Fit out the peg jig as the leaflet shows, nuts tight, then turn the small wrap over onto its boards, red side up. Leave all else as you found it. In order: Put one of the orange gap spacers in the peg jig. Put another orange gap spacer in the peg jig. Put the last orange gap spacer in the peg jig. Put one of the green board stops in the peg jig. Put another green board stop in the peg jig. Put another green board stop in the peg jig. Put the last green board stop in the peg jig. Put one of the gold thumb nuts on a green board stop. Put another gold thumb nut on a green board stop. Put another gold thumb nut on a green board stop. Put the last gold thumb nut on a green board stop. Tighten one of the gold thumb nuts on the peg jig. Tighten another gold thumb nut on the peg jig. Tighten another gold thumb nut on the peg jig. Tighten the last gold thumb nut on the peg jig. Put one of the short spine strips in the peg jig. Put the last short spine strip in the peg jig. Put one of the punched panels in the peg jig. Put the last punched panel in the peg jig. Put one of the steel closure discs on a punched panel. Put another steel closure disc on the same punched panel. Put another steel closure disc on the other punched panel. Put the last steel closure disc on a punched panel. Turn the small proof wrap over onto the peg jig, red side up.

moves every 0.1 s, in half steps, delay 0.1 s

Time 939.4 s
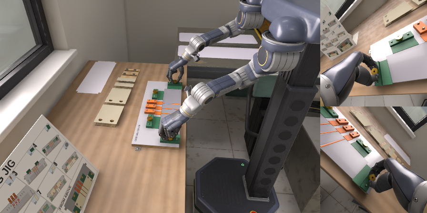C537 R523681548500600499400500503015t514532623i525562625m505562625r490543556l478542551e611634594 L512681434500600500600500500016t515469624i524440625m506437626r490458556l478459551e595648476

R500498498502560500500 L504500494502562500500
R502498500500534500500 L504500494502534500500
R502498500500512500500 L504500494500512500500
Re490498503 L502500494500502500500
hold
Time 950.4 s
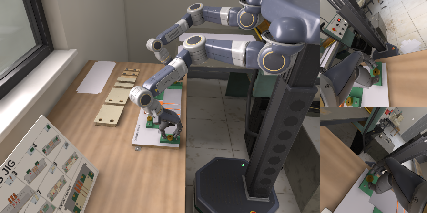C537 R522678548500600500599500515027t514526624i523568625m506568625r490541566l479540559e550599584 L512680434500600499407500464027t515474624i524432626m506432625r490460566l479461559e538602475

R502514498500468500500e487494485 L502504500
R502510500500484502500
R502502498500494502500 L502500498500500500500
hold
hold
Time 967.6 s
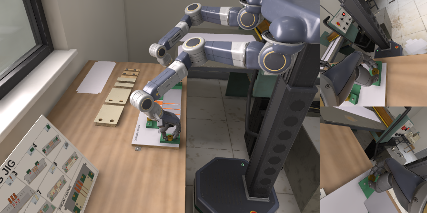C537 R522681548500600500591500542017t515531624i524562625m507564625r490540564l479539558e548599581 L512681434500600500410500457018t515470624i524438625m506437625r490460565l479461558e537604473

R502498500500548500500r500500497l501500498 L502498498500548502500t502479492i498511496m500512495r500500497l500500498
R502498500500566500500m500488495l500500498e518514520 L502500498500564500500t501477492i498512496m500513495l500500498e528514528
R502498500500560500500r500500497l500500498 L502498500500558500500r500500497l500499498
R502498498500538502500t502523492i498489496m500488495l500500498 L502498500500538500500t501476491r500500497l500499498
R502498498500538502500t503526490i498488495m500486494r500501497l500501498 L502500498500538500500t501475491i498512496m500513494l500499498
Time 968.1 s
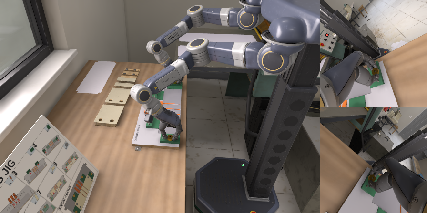C537 R522681548501600500600499498017t515531624i524562625m506564625r490540560l479540554e552602585 L512681434500600500400500500016t516469624i523438625m506438625r490460560l479460554e543607479

R500498498500556500500t503528489i498487495m500485494l500501498e524512520 L502500498500556500500t501472488i498514495m500514493r500499497l500499498e536514529
R500498498500568500500r500501498 L502498500500568500500t501471488m500515493l500499498
R502498500500570500500t502521492i498490496m499488495l500501499e542514532 L502498500500572500500
R502498500500570500500t503523491i498488496m499486494r499501499l500501499 L504498500500572500500t501469487i497515495m500516493r499499499
R502498498500572502500t504527489i497487495m499485493e553512534 L504500498500572502500e563520535
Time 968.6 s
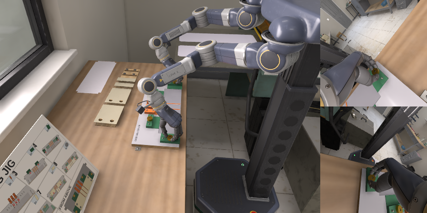C537 R522681548501600500585499447016t515532624i524562625m506564625r490541557l479541552e560606592 L512681434500600500415500552016t516469624i524438625m506438625r490459557l478458551e554612488

R502498498500572502500t504528488i497485495m500484493r499501499 L504498498500572502500i497515494r500498499
R502498498500572500500r500501499 L504498500500570500500
R502498498500572500500t503529487i497484494m500484493e562510529 L502500500500570500500e569520520
R502498498500570500500 L502500500500572500500
R502498498500572500500 L504500500500572500500e569516514
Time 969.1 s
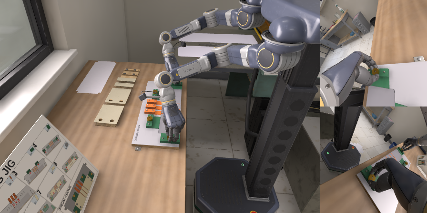C537 R522681548501600500531500405016t516532624i524563625m506563625r490542556l478542551e578609601 L512681434500600500468500595016t516469624i524438625m507438625r490457556l478458551e573618496

R502498498500572500500 L504500500500572500500
R502498498502572500500e561494517 L504500500502572500500
R500498498502572500500 L504500500502572500500
R500498498500572502500e547478514 L502500500500572502500t496470487m498517492
R500498500500570502500 L502500500500570502500
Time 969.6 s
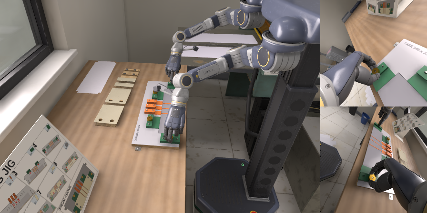C537 R523681548501600500463501407015t514532624i524562625m506563625r490543556l478542551e595609607 L512681434501600500536499593016t520468624i523437625m507438625r490457556l478458551e590621498

R498498500502564500500 L504500500502564500500t492471487m498516492
R498498502502554500500t509529487r500501500 L504500498502554500500
R498498502500538502500 L502500498500538500500
R498498502500518502500 Lt489472487i499518494m501514493
Rt512530487m499483492 L504498498502504500500
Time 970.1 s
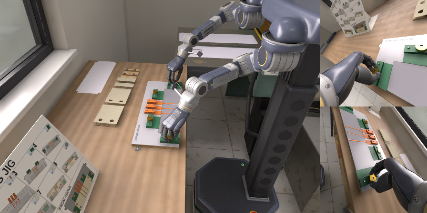C537 R523681548501600499421500439015t510532623i524560625m506564625r490543556l478542551e601603609 L512681434500600499579500561013t523467624i523437625m504440625r490457556l478458551e597629494

Lt487472487
hold
R498498504502514500500 L504500496502512500500t486472487i496513495m501516492
R500498502502536500500t513530487 L504500496502534500500
R500498502502548500500 L506500495502546500500
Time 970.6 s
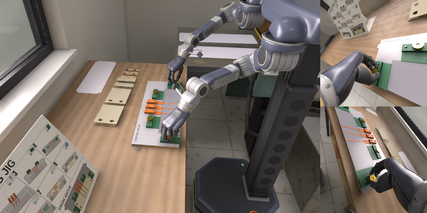C537 R523681548500600499418500443015t510532623i524560625m505563625r490543556l478542551e602604609 L512681435500600500582500557012t521466624i525440625m504438625r490457556l478458551e598631493

R498498502502550500500 L506498495502548500500
R498498504502540500500t515531486 L504498494500538500500
hold
hold
Ri497484494m500486494
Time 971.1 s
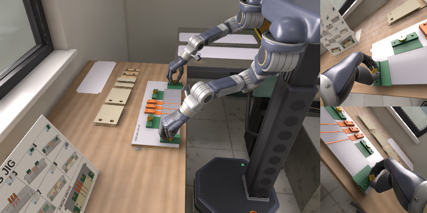C537 R523681548500600499403499474015t511532623i524562625m505562625r490543556l478542551e610619604 L512681435500600499596500526012t522466623i524439625m504438625r490457556l478458551e600642483

hold
R504498494500514500500 Lt494487495i499507498m501509496
R504498494500536500500t513531486i497482493m500488495e508552471 Lt501500500i500501500m500501500
R502498494500550498500 Lt500501500i500498500m500498500
R502498494500550500500 Lt498503500i500497500m500497500
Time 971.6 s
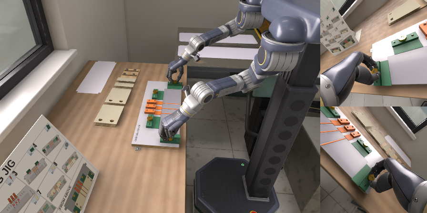C537 R523681549500600500401500487014t512532623i524563625m505560624r490543556l478542551e611624601 L512681434500600499596500526013t524466623i524439625m504438625r490457556l478458551e600642483

R503498492500538500500i495481492m500491495 Lt497504500i499497500m500496500
Rt517531486 Lt496509501i499493500m500492500r500501502l500501501
Lt493510501i499492500m501492500r500503503l500501504
Rt518531485m500494497 Lt494507501i500493500m502496500r500502506l500501503
Rm500497499 Li500498500r500501504l501501505
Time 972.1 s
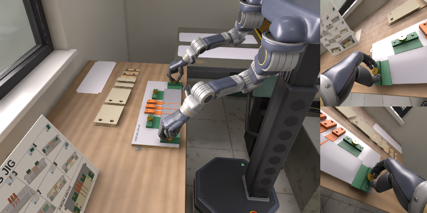C537 R523681550500600500401500513011t512533623i522563625m505555622r490543556l478542551e612634594 L512681434500600500597500526030t520475624i523430625m504429626r490458557l478459552e600642482

Rt516530486i498479492m500500501 Lt498500500l500500503
L500502496r500500502l500500503
R499496486498500500500 L500504496l500500502
L500504496t499500500i501499500r500500502
Rm501501501 L500502496r500500502
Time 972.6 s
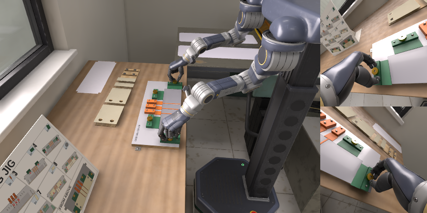C537 R523681550500600500401500514009t513534623i521564625m505553622r490543556l478542551e611634594 L513681434500600500597500526033t516478625i523430625m506429626r490459563l478460558e600643482

Ll501500501
Lr500500502
Rt512522491i500483494 Li500497501l500501501
R499498484t504508498i500494499 Ll500501501
Rt500499500i499501500m500501500
Rt500498500i499502500m500503500 Li501496501
Rt501497500i499504500m500504501
R501498486t502497500i499504500m500506501
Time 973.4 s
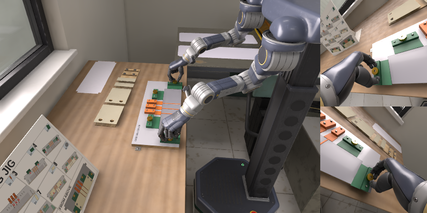C537 R523681550500600500401500514013t511531623i521566626m506553621r490543556l478542551e611634594 L513681434500600500597500526033t515478625i524430625m506429626r490459566l479461560e600643482

Rt503491500i501508500m500517503r500498503l500498504
Rt503490501i502504500m501521504r500499503l500499503 Li500495501
Rt502494501i502501500m501522504r500498507l501498506 Li500495500
Ri502500500m501508502r500500504l500500503 Li500494500
R502498500m500499500r500499503l500500503 L500498498
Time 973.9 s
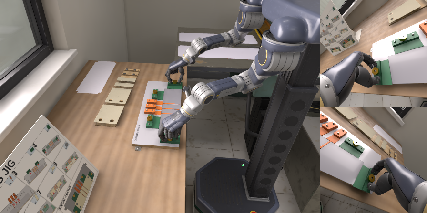C537 R523681548500600499401500513034t514523624i523572626m506573625r490542560l478540554e611635594 L512681434500600500597500526033t515478625i524431625m506429626r490459566l479461560e600643482

R502488500m500495500r500500502l500500502 L500484498
R502474498t500498501 L500464496i501494501
R502460498t500499500m500498500r500500502 L502444496i500499501
R502454498r500500502l501500501 L502432498i500503500
R502460496t500501500 L502442498
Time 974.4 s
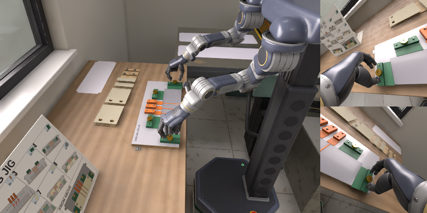C537 R523676548500600499401500513035t515522625i524571625m506572626r490541564l478540558e610634595 L512674434500600500597500526036t515478625i524424626m506429626r490459566l479461560e597642483

R502472498r500499501 L502460496i500503500
R502486498r500499501l500499501 L502480496i500502500
R502494498 L502494498
hold
hold
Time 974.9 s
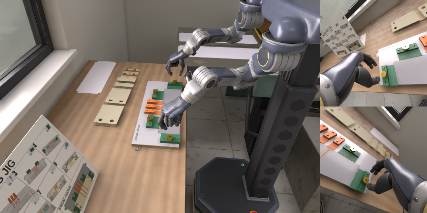C537 R523669548500600499401500513034t515522625i524571625m506571625r490540566l479539560e608632596 L512665434500600500597500526034t515478625i524429626m506429626r490459566l479461560e593640485

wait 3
L502498500
hold
hold
L502500498
hold
hold
L500498498
L496492496500500502500
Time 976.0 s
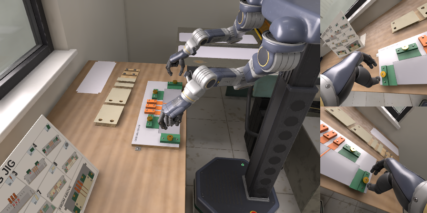C537 R523669548500600499401500513034t515522625i524571625m506571625r490540566l479539560e608632596 L512664434500600500597500526034t515478625i524429626m506429626r490459566l479461560e593640485

L492488495500500504500
L490484495500500506500e491506493
L489480493500500506500e489510489
L487474493499502508500e487510487
L483470493499502510500e485510485
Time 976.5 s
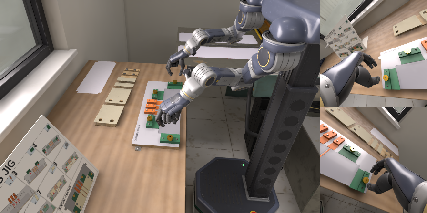C537 R523669548500600499401500513034t515522625i524571625m506571625r490540566l479539560e608632596 L509660433496600499596504526034t515478625i524429626m506429626r490459566l479461560e591641484

L481468492499500512500e483514483
L481464492497502512500e484516481
L480460494497502512500e482516478
L480460494497502514500e482516474
L482458495497504514500e482518472
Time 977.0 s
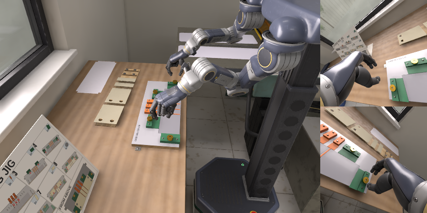C537 R523669548500600499401500513034t515522625i524571625m506571625r490540566l479539560e608632596 L503650432485599497596516524034t515478625i524429626m506429626r490459566l479461560e586645479

L484456499495506514500e483518468
L486458501495506512500e483520464
L488460503495508512500e483520462
L490462505493508511500e487520461
L493466509493510509500e489522459
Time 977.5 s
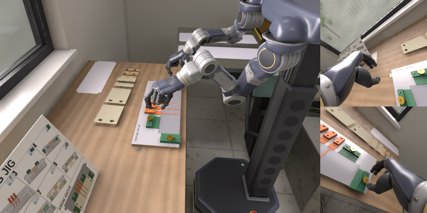C537 R523669548500600499401500513034t515522625i524571625m506571625r490540566l479539560e608632596 L497637433472596492594529516034t515478625i524429626m506429626r490459566l479461560e581651467

L497470514493510509500e490522455
L503476518491512507500e494522453
L504482520492514505500e494518453
L506486521494512503500e494516453
L508488519496512502500e494514453
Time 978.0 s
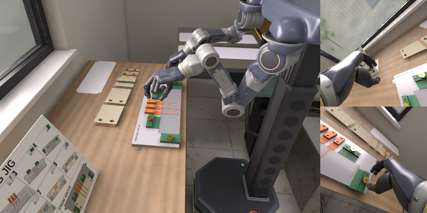C537 R523669548500600499401500513034t515522625i524571625m506571625r490540566l479539560e608632596 L497631437466593489594535504034t515478625i524429626m506429626r490459566l479461560e579656457

L507488517500510504500e492510455
L505484512504508504500e487508457
L502478504505506506500e481504458
L498474496507502509500e479500460
L497470490507500509500e477498462
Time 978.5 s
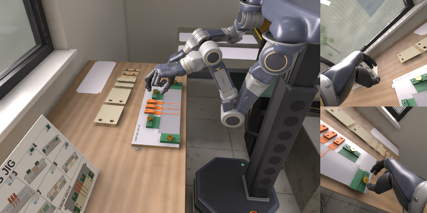C537 R523669548500600499401500513034t515522625i524571625m506571625r490540566l479539560e608632596 L498627441461592492592539497034t515478625i524429626m506429626r490459566l479461560e576658445

L495468486507500511500e475496462
L495470484507500511500e477498458
L499472482507498509500e480496454
L501476482505498506500e484494453
L504482480504500504500e490494451
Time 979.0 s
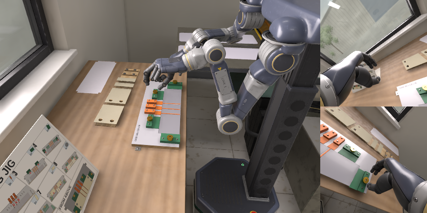C537 R523669548500600499401500513034t515522625i524571625m506571625r490540566l479539560e608632596 L496619437453588498588547501034t515478625i524429626m506429626r490459566l479461560e570658433

L506488480e494494449
L508492481502498502500e498494448
L510496479502498500500e502496446
L512500477e505494444
L512504475500498496500e509492445
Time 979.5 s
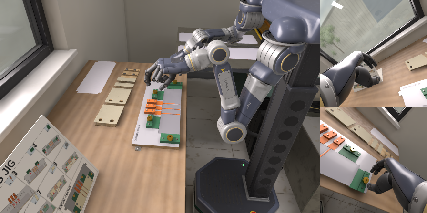C537 R523669548500600499401500513034t515522625i524571625m506571625r490540566l479539560e608632596 L497617432452588499588548503034t515478625i524429626m506429626r490459566l479461560e569656419

L512506471500496496500e513488445
L515506469500496496500e517488445
L515506465500494494500e519486445
L517508461498492494500e521484445
L517510459499492492500e525484446
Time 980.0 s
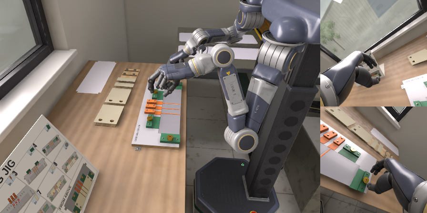C537 R523669548500600499401500513034t515522625i524571625m506571625r490540566l479539560e608632596 L501618424456590497590544507034t515478625i524429626m506429626r490459566l479461560e573653404

L519514459499492492500e528482448
L521516460499492490500e534482451
L525518460499492490500e536482455
L527524462499492488500e539484461
L529530468499492486500e541484467
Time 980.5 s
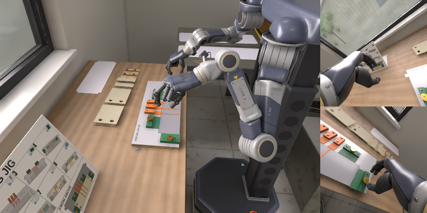C537 R523669548500600499401500513034t515522625i524571625m506571625r490540566l479539560e608632596 L507624412465593492592536513034t515478625i524429626m506429626r490459566l479461560e582649390

L530532472501492484500e542484473
L532534477501494484500e544488478
L534536481501494484500e543490484
L533538485503494484500e539492487
L531538489505496484500e537494491
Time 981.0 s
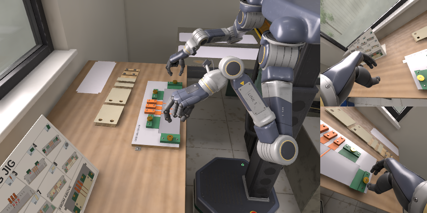C537 R523669548500600499401500513034t515522625i524571625m506571625r490540566l479539560e608632596 L517635405481598492596520521034t515478625i524429626m506429626r490459566l479461560e597645383

L531536494505496484500e535494495
L530532496505496486500e532494499
L528530498505498488500e530496500
L526526500505498488500e524498500
L522522500505498490500e520498500
